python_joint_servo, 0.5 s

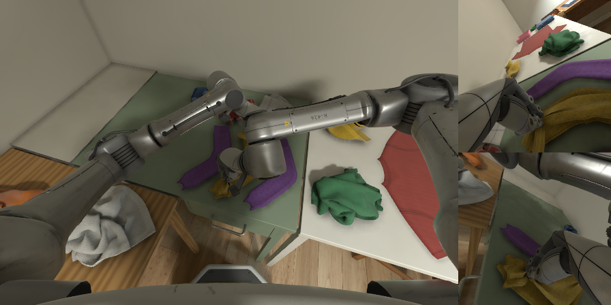R joints 71 42 -83 125 -142 65 -111, 440 2 835, 0 0 -100, 77 64 0, 0, tips 17 45 135, 25 53 135, 9 56 136, -11 51 132. L joints 53 18 -49 89 68 -72 -24, 616 -87 835, 0 0 -100, -2 100 0, 0, tips 17 -41 135, 26 -54 136, 6 -52 135, -11 -51 132. Torso joints 700. Base. Head 0 53. Camera 130 -1 1390, 59 0 -80, 0 -100 0
right.servo_j([1.242, 0.726, -1.446, 2.184, -2.472, 1.141, -1.945])
right.gripper.move(0.000)
right.move_thumb(0.017, 0.045, 0.135)
right.move_index(0.025, 0.053, 0.135)
right.move_middle(0.009, 0.056, 0.136)
right.move_ring(-0.011, 0.051, 0.132)
left.servo_j([0.924, 0.306, -0.847, 1.558, 1.188, -1.253, -0.427])
left.gripper.move(0.000)
left.move_thumb(0.017, -0.041, 0.135)
left.move_index(0.026, -0.054, 0.136)
left.move_middle(0.006, -0.052, 0.135)
left.move_ring(-0.011, -0.051, 0.132)
torso.move(0.700)
base.move(0.000, 0.000, 0.000)
head.move(0.000, 0.930)

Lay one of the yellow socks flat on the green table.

right.servo_j([1.199, 0.709, -1.473, 2.153, -2.532, 1.118, -1.945])
right.move_thumb(0.023, 0.086, 0.112)
right.move_index(0.019, 0.032, 0.124)
right.move_middle(0.006, 0.042, 0.129)
left.servo_j([0.899, 0.294, -0.865, 1.520, 1.172, -1.218, -0.464])
left.move_thumb(0.023, -0.081, 0.113)
left.move_index(0.018, -0.030, 0.124)
left.move_middle(0.006, -0.040, 0.129)
head.move(0.001, 0.931)
